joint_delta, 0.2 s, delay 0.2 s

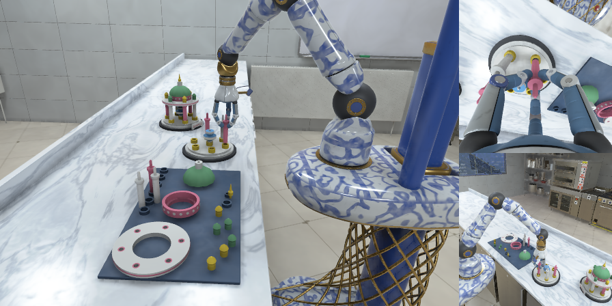R joints 12 31 -32 106 22 49 -136, 419 -270 125, 0 1 -100, 15 99 1, 13, tips 0 -14 147, 12 7 147, -14 8 146. Torso joints 581. Base. Camera 389 849 509, 1 -91 -41, -100 -2 2

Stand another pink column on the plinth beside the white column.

R493509500500495493509487t500504498i494496497m504498498
